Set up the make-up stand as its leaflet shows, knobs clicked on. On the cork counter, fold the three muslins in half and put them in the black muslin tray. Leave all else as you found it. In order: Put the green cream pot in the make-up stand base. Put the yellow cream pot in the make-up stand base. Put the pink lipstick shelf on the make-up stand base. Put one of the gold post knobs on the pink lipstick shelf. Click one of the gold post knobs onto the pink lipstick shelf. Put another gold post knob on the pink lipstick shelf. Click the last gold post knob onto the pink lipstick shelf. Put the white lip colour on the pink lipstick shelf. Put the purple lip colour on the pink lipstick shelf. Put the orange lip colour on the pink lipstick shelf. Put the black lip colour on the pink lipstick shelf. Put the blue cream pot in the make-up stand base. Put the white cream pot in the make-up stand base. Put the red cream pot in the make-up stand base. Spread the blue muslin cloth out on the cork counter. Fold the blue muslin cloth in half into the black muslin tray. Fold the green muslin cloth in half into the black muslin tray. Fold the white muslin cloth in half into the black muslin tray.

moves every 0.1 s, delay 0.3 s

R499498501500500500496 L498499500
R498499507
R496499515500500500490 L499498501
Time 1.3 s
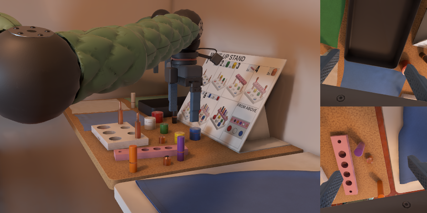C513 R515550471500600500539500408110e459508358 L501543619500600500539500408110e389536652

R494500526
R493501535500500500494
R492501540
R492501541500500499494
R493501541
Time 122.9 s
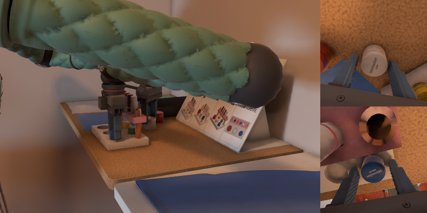C513 R466576509500600500539500408050e538514406 L491578557500600500455500411050e380519616

hold
L499499499500500500495
hold
hold
L500499499501500500495
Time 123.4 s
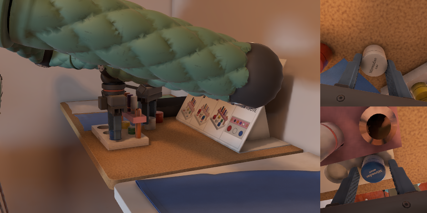C513 R466576509500600500539500408050e538514406 L491577557500600500455500411040e380520616

Le504499500
L500499499500500500505
hold
hold
R499489498 L499489499500500500505
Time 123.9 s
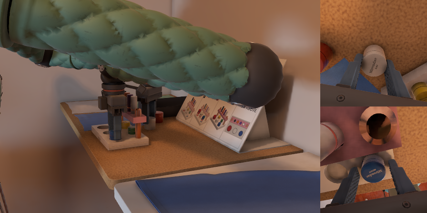C513 R466576509500600500539500408050e538514406 L491577557500600500455500411037e380519616

R499477498 L500478499
R499466496e503487501 L500465499
R499461492500499500506e504485498 L499459498
R503461484500497500500 L498456497501498500505
R507464476500494500505 L496456496500495500500
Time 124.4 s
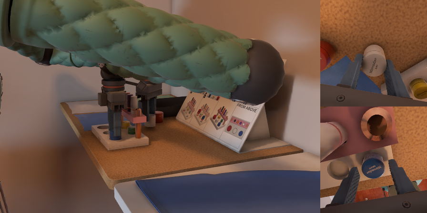C513 R467571509500600500539500408050e539512406 L491573557500600500455500411036e380517617

R509467471500493500500 L494457494500492500500
R510467469500493500506 L492457494500489500500
R510470470499493500500 L490459493500487500500
R509471472500493500505 L489462491500487500500
R508472478501491499500 L485469487500486500500
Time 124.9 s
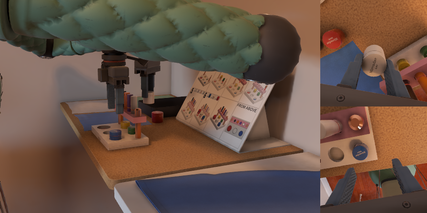C513 R469552499500600500545500411061e543501398 L490551556500600500461500408036e381510619

R507474486502488499505 L481479483500485501500
R507474494503486498500 L477489478500484501500e498497502
R507473500505485497504 L475496476500484500500
R506473503506484497500 L474498474500483500500
R505476503505484497505 L474499474500483500500
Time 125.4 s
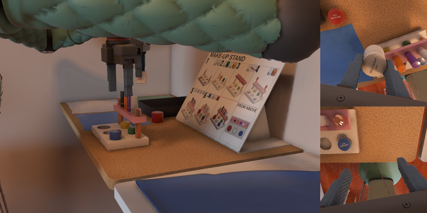C513 R474537487501600502559501420077e546491385 L482534550500600500486500401036e381505620

R506476504505484497500 L474499473500483500500
R506476504506483498505 L474499474500484501500
R505476504506484498500 L476500474500484501500
R505477504506484497504 L477503475500484500500
R504476504506484497500 L482513479500489500500
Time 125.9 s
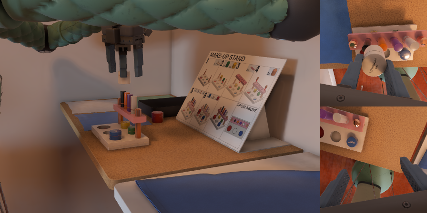C513 R478524489504599512580504440086e547483380 L469534537501600501517500401036e379506620

R504476504505484497505 L488522485499494500500
R505476505505484497500 L493532488
R505476505506484497504 L498538491500499500500
R505477504506484498500 L500540494
R504477503506484498504 L501539497
